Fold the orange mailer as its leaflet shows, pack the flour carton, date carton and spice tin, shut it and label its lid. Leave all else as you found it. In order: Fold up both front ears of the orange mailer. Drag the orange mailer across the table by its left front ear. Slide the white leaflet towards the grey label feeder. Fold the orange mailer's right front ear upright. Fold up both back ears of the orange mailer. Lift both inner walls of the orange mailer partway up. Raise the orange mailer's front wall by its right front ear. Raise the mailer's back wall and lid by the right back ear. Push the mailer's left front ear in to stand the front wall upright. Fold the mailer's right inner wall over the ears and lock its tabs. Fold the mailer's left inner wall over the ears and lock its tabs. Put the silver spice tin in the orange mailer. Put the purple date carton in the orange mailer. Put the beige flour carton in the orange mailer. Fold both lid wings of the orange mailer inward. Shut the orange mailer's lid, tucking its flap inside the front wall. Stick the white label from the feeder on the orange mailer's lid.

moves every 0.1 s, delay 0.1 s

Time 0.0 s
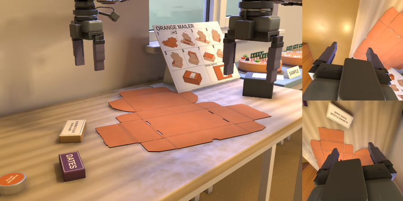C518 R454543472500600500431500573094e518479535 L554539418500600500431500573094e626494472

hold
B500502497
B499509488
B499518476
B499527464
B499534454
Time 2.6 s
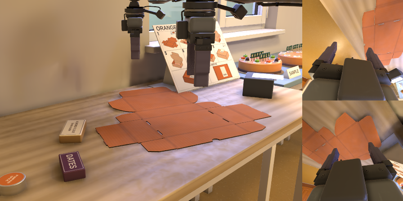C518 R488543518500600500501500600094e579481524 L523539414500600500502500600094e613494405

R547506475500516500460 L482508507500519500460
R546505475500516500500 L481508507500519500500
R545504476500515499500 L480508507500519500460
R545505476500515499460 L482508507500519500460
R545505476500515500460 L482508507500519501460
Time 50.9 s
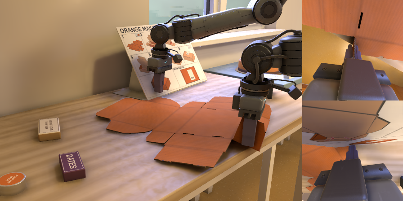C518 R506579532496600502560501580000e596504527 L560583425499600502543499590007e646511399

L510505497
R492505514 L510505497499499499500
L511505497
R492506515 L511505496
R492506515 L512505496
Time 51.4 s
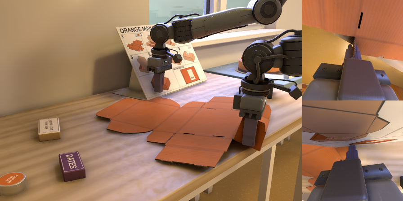C518 R506579532496600502560501580000e596504527 L561583426498600502542499591007e646511398

L512506495499499498500
L513506495
L513506494499499498500
L514506494
R492507515
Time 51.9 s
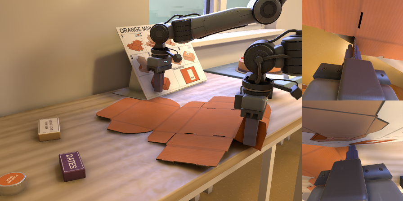C518 R506579532496600502560501580000e596504527 L561583426498600503542498591007e647510398

L514506493498499498500
L514506492
R491506514
L513506492498499499500
hold
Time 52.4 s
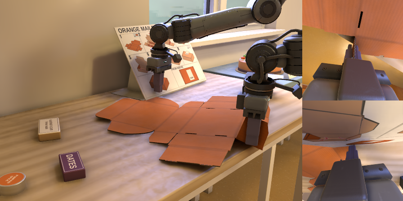C518 R505579532496600502560501580000e596504527 L563583427499600503540498592007e648510398

L511506492
L510506493
hold
L509505492498501499500
L509505493
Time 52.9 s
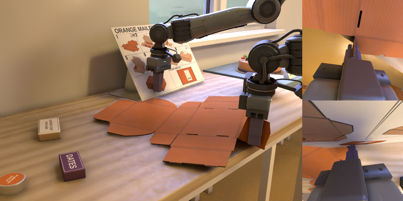C518 R505579533495600502560501580000e595504527 L564583427499600504539497592007e650509399

L509505493
L509505493497501500500
hold
L508505493
R494506510503501503500 L508505493
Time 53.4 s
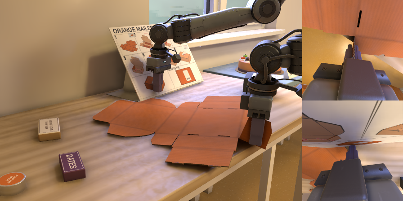C518 R505579533495600502560501580000e595504527 L565583427499600503537497593007e650509398

L508505493
L509505493498502499500
hold
L508505494
L508505494497502500500
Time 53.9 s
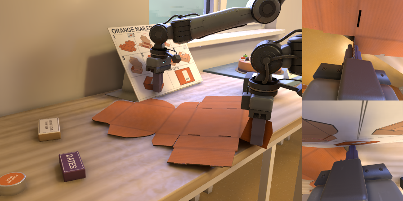C518 R505579533495600503560501580000e595504527 L566583428500600504537497593007e651509399

L508504494
L509504494
L509504494497502500500
L503501499499501501500
L501501500
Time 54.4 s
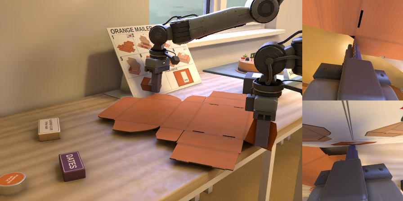C518 R503581535493600505560501580000e594503528 L569584426500600501537499593007e651508394

R499500501 L501501502
L501501502
L501501502500500501500
L501501502
L501500502
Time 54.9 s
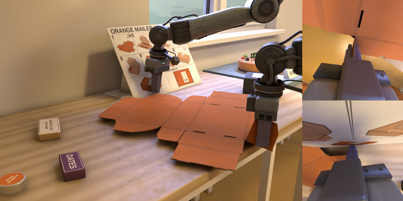C518 R503581535493600505561501580000e594503528 L569584427500600501536499593007e651508393

L502500502
hold
L501501501
L501501501500500500500
L502501502
R500500500
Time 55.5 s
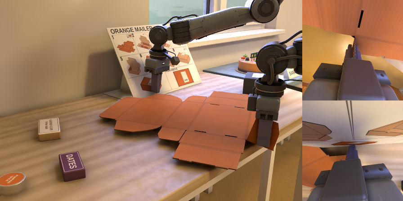C518 R503581535493600505561501580000e594503528 L570584427501600501535499594007e651507393

L501501501
L501501501
L502500502
R500501500 L502500502500500501500
hold
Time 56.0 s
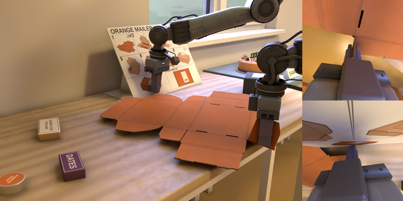C518 R503581535492600505561501580000e594503528 L571584428501600501535499594007e651507392

L501501501
L501501502
L501500502
L501500502
L502501502500500501500
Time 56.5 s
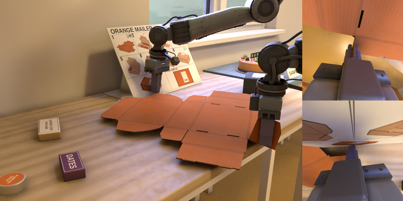C518 R503581535493600505561501580000e594503528 L572584428500600501534499594007e651507391

hold
L501500501
L501500501
R499500500 L501501502
L501501502500500500500
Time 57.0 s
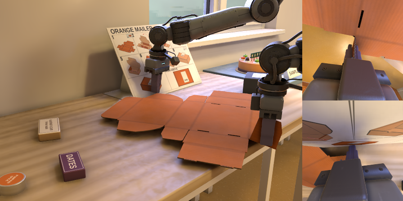C518 R503581535493600505561501580000e594503528 L573584429500600501533499594007e651507390

L501500502
L501500502
L501500501
L502501501501500501500
L502501502
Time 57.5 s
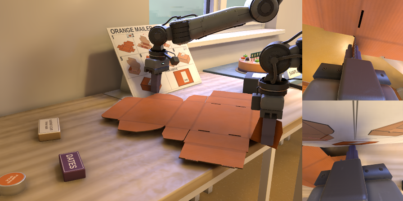C518 R503581535493600505561501580000e594503527 L573584429501600501533499595007e651507389

hold
L501500501
L501500501
hold
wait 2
R505478504500501500500
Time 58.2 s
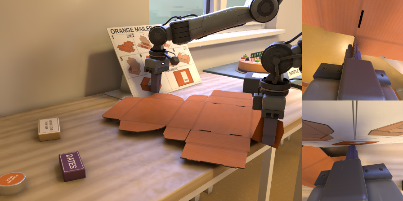C518 R503581535493600505561501580000e594503527 L574584430500600501532499595007e652506389

R512459507499503500540
R518466512496508500540
R521483515493514499540 L500500501
R521494518492517498540
R520499517492517498533
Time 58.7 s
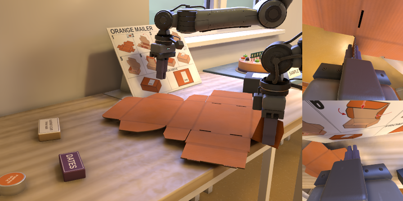C518 R509568540493600500570505571012e603508529 L574584430500600501532499595007e652506389

R519501516492517499500
R519501516492517499500
R519501516492517498500
R519500517493517498500
R518500517493516499500
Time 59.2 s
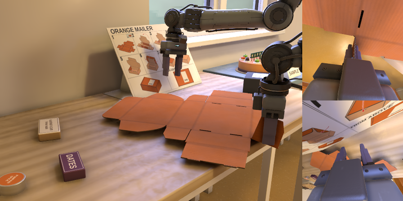C518 R520567549493599486589512544045e608511526 L574584430500600501532499595007e652506389

R518501517492516499500
R518501517492517499500
R519500517492517499500
R518500517492517499500
R518500517493517499500
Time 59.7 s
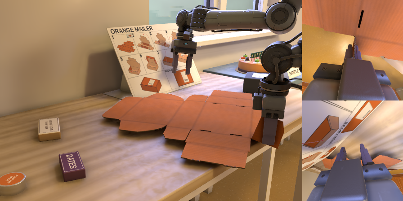C518 R530568558489596474598514511045e611512523 L574584430500600501532499595007e652506389

R518500517493516498500
R518500517492516498500
R517500518492517499500
R517500517492517499500
R518500517492517499500
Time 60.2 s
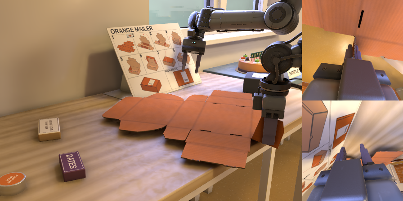C518 R540568568481592465597511477045e610511522 L574584430500600501532499595007e652506389

R518500518493517499500
R517500518493516498500
R517500518492516498500
R517500519492517499500
R517500518492517499500
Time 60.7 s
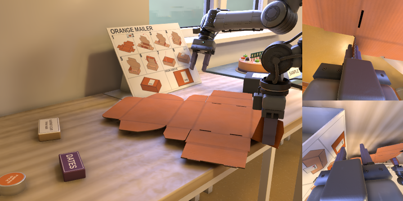C518 R550568577471587459585503447045e609511524 L574584430500600501532499595007e652506389

R517500518492517499500
R518500519493517499500
R518500519493516499500
R515500520492516499500
R507500523492515499500
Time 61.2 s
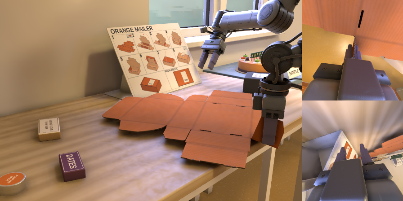C518 R560568589458580458561491421045e607510530 L574584430500600501532499595007e652506389

R497501526494513499500
R484502526497508499500
R477503522499503499500
R482501513
R493500505
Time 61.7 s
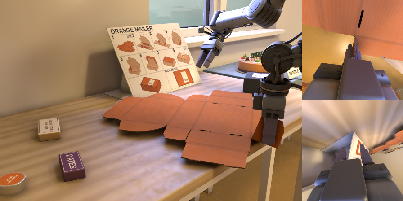C518 R555569600452577459547483413045e600505541 L574584430500600501532499595007e652506389

R499501501 L500500500500500501500
hold
hold
hold
R497505497500500500497
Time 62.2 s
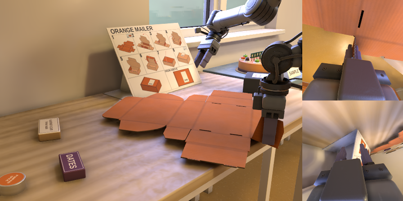C518 R553569602452578459547483413045e599504543 L574584430500600501532499595007e652506389

R494510495500500500496
R493512493
R493512494
R493512494
R494511495500500500497
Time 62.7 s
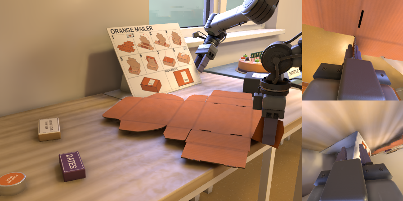C518 R550574599452578459547483413041e596503542 L574584430500600501532499595007e652506389

R496507497
R498502499500500500497
hold
R501500500500500500497
hold
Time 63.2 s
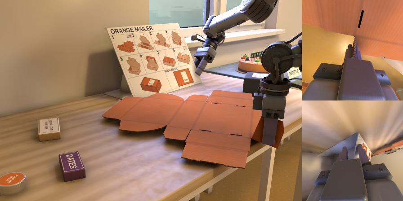C518 R549577597452577459547483413033e595502542 L574584430500600501532499595007e652506389

R500500501501500500497
hold
R499500501500500500497
hold
R499500502501501500497
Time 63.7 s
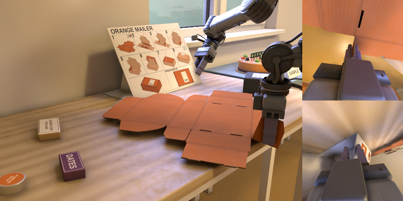C518 R549577597452577458547482414028e595502542 L574584430500600501532499595007e652506389

hold
hold
hold
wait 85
R504500497501500500497
R510500492
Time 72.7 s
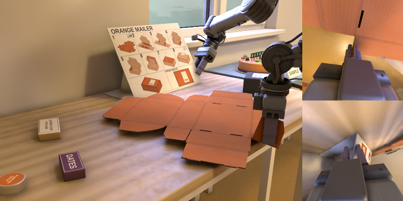C518 R549577597452578459547483413025e596503541 L574584430500600501532499595007e652506389

R514501490499501500497
R516501491498501501497
R518500494497502501497
R520500495496503500497
R521500498496503500497
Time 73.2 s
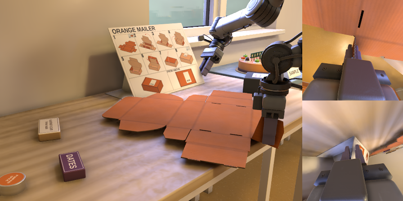C518 R558577593451576458545481413018e600506536 L574584430500600501532499595007e652506389

R522500499495503500497
R521500499495503500497
R519500499495503500497
R512500500497502500497
R505500500498501500497
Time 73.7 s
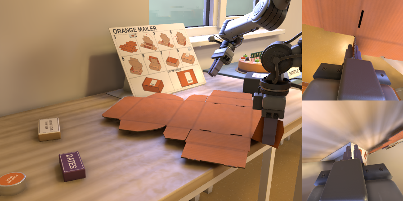C518 R568577592448573455540474412012e605509536 L574584430500600501532499595007e652506389

R501500500
R500500500500500500497
hold
hold
R495496503499498500540
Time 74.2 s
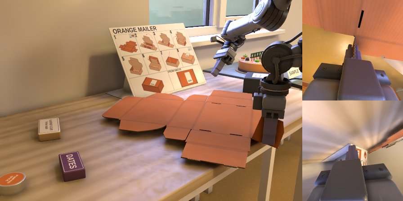C518 R570577592448572454539473412000e605509537 L574584430500600501532499595007e652506389

R490492506498497500500
R488490508497496500500
R488491507497496500500
R488491507497496500500
R488491507497496501500
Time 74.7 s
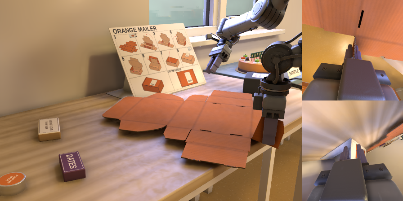C518 R565573595451570449544469416034e605508542 L574584430500600501532499595007e652506389

R489491507497496501500
R489491507497496500500
R488491507497496500500
R489491507497497500500
R493494504498498500500
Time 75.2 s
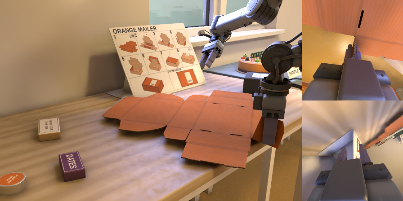C518 R558568599455566440551464422040e602503553 L574584430500600501532499595007e652506389

R497499500
R497505495
R494509492
R492511490
R492512489
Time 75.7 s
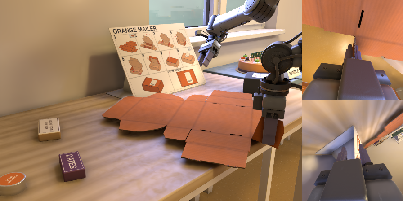C518 R555569597456566439552463423040e600502552 L574584430500600501532499595007e652506389

R492512489
R492510491
R495506494
hold
hold
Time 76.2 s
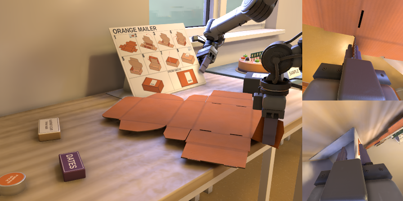C518 R551574592456565439552463423040e598502551 L574584430500600501532499595007e652506389

R500500501500500500495
hold
R500500500500500500495
hold
R500500500500500500495
R500500501500500500495
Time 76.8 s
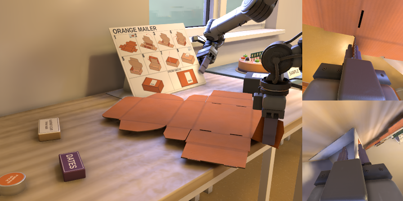C518 R551574592456566439552463423033e598502551 L574584430500600501532499595007e652506389

R500500501500500500495
R500499500500500500495
R500499500500500500495
R500500500500500500495
R500501500501500500495
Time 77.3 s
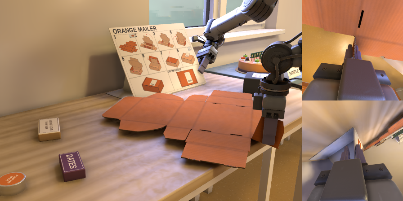C518 R552574592456565439552463423021e598502551 L574584430500600501532499595007e652506389

R500501500501500500495
R500501500500500500495
R500501500500500500495
R499500501500500500495
hold
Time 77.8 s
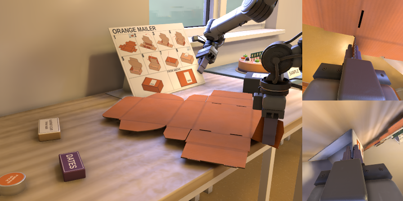C518 R552574592456565438552462423012e599502551 L574584430500600501532499595007e652506389

hold
R500501500501501501496
hold
R500501501502501500500
hold
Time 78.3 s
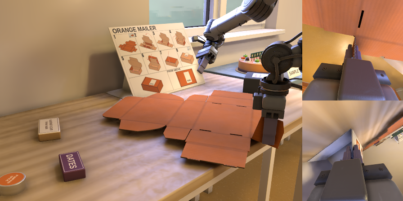C518 R552574592456565438552462424011e599502551 L574584430500600501532499595007e652506389

hold
R509501501501501500500
R518501501500502500500
R524501501500503500497
R524501502500503500497
R523501503499503499500
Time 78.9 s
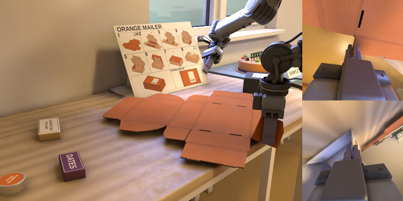C518 R560574593454563438551461423009e603505549 L574584430500600501532499595007e652506389

R523501506500502499497
R523501509500502500500
R524501510
R524501513
R523501516
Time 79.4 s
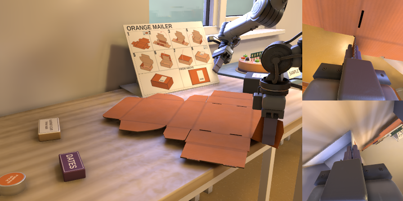C518 R572574597453563438548459423008e609507552 L574584430500600501532499595007e652506389

R523501517e506500507
R523501517e505500505
R522501516502501500500e505499507
R522502517e506499509
R522502518e507499511
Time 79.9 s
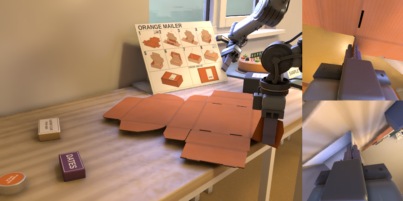C518 R584574606454563438548459423008e613507557 L574584430500600501532499595007e652506389

R522501517e508498513
R522501516502501501500e509497513
R520501515e509497513
R513502510
R506502505
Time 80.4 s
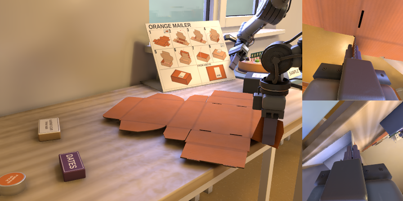C518 R594574613453563438548459422008e617505563 L574584430500600501532499595007e652506389

hold
hold
L500501500
Re501495501 Le498496499
R501503501e502488504 L500501500e497491500
Re503483507 Le496487500
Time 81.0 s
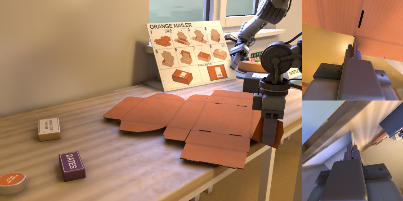C518 R594574614453563438548459422008e618504565 L574584430500600501532499595007e652505389

Re504481508 Le496486501
R500502500e505482508 Le496487501
Re504485507 Le497489500
Re503489504 L501499500e498492500
hold
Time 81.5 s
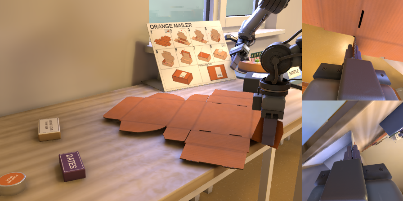C518 R594574614453563438548459422008e620494570 L574584430500600501532499595007e649499390

hold
hold
hold
R502501498500498500500
R504500496498496500500
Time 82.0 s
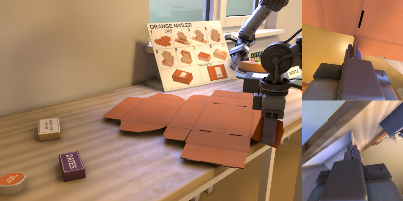C518 R594574614453563438548459422008e621493571 L574584430500600501532499595007e649498390

R505500495497495500500
R504499496497495499500
R504498496497495499500
R504498496497495499500
hold
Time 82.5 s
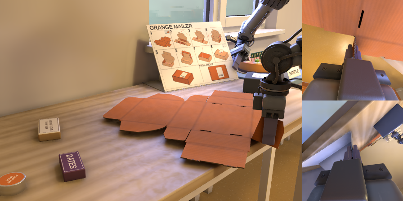C518 R597574611460559430554453430007e623491575 L574584430500600501532499595007e649498390

R501499500499499500500
R501499500499499500500
hold
hold
hold
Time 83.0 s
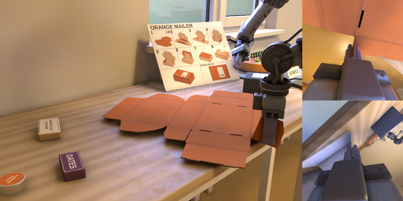C518 R597574611462558428555452432007e624490576 L574584430500600501532499595007e649498390

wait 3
R501500497500499500500
R502500495499498500500
R503500494499497500500
R503499494499497500500
R502499494499497500500
